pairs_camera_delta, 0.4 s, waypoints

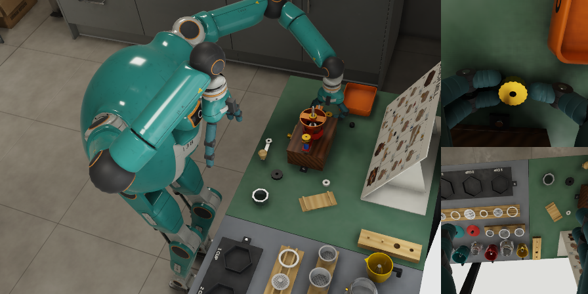R 5 -22 1191, 13 65 75, 40 -73 56, 126, tips 0 -75 146, 12 74 147, -12 74 147. L 389 -106 1828, 10 65 76, 92 24 -32, 26, tips 0 22 129, 12 -21 130, -12 -21 130. Base. Camera 1352, -12 -65 -75

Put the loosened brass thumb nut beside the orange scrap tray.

L: position x=+0 y=-1 z=-1 grip=+10 thumb thumb_x=+0 thumb_y=+7 thumb_z=+2 index index_x=+0 index_y=-5 index_z=+1 middle middle_x=+0 middle_y=-5 middle_z=+0 | base forward=+0 left=+0 turn_left=+0.0
